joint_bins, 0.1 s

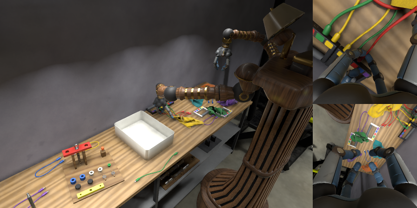R joints 45 105 -72 120 112 -97 90, 536 -125 487, 0 0 -100, 98 -20 0, 44, tips 0 -32 178, 31 0 179, 0 31 178, -32 0 179. L joints 40 77 -108 69 90 -63 39, 791 280 21, 2 -13 -99, -99 -14 0, 162, tips 0 147 155, 10 3 178, 0 -34 132, -12 3 180. Torso joints 398. Base. Camera -479 1331 1170, 66 -52 -54, -59 -81 5

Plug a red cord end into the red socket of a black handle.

128 128 128 128 128 128 128 57 128 128 128 128 128 128 128 128 128 128 128 128 128 128 128 127 128 128 127 212 128 128 128 128 126 128 128 128 128 128 128 128 128 128 128 128
